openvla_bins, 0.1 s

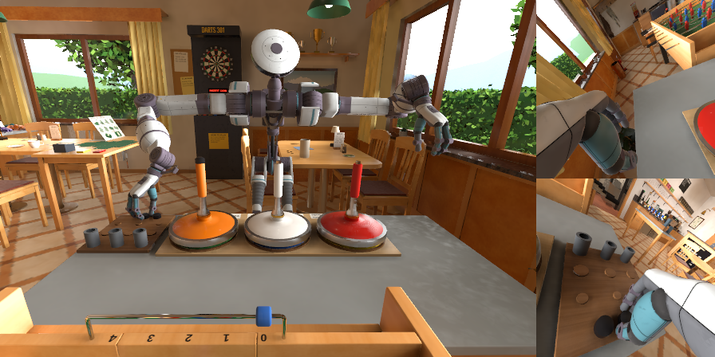R -529 151 1102, -1 96 29, -63 22 -75, 26, tips 22 34 154, 30 80 155, 5 82 155. L 605 -114 973, 0 95 30, -35 -28 89, 50, tips 22 -23 153, 30 -93 155, 6 -94 154. Base. Camera 505, 1 -96 -29

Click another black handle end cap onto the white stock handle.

128 128 128 128 128 128 19 128 132 127 128 126 127 128 127 128 128 128 128 128 128 128 108 128 128 128 128 128 128 128 128 128 128 128 128
